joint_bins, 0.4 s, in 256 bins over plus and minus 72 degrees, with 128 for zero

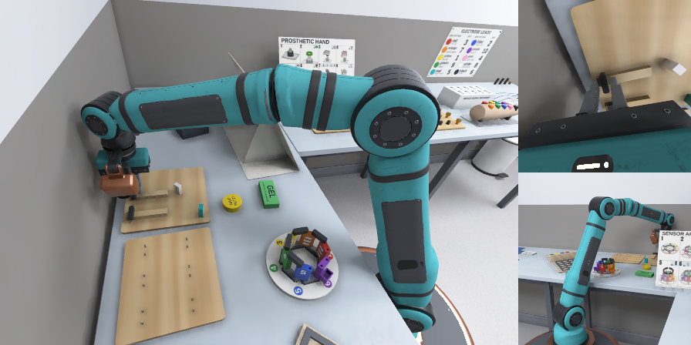R joints 40 21 87 0 72 -117, 671 -508 823, 0 0 -100, -98 22 0, 21. Camera 639 74 1353, -40 -65 -65, -89 44 10

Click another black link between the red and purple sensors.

128 128 128 128 127 128 49
